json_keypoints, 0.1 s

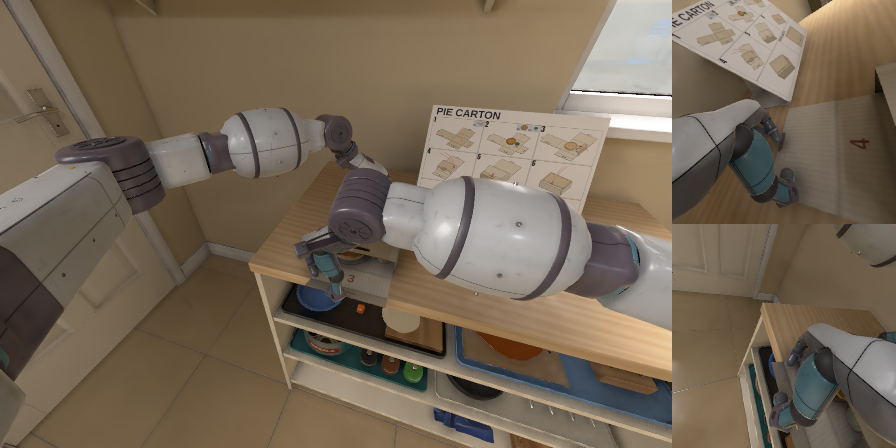R 560 208 9, -13 -12 -98, 56 81 -17, 32, tips 24 22 135, 24 94 137, 8 55 93. L 898 225 10, 2 3 -100, -65 76 1, 31, tips 24 -22 136, 24 -92 137, 8 -55 93. Base. Head 25 38. Camera 252 36 453, 71 33 -62, 42 -91 0
{"right": {"points": [574.8, 222.5, 127.1, 545.0, 187.1, 13.4, 574.2, 228.9, 4.6], "thumb": [24.1, 22.2, 135.5], "index": [23.9, 94.0, 137.1], "middle": [8.0, 54.6, 93.4]}, "left": {"points": [896.1, 221.4, 129.9, 881.8, 244.8, 10.3, 914.7, 205.8, 9.7], "thumb": [24.2, -22.0, 136.0], "index": [24.2, -92.3, 136.7], "middle": [8.3, -54.5, 93.1]}, "base": [0.0, 0.0, 0.000], "head": [0.436, 0.671]}

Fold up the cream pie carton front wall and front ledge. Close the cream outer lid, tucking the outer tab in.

{"right": {"points": [575.6, 223.0, 124.6, 544.9, 186.1, 11.4, 575.0, 229.0, 1.8], "thumb": [23.1, 23.2, 135.5], "index": [22.9, 97.6, 138.5], "middle": [8.0, 54.7, 93.4]}, "left": {"points": [898.9, 214.8, 127.6, 879.8, 243.8, 10.0, 912.4, 205.1, 6.1], "thumb": [23.8, -21.9, 135.3], "index": [24.6, -91.6, 136.1], "middle": [8.4, -54.3, 93.2]}, "base": [0.0, 0.1, 0.000], "head": [0.433, 0.671]}
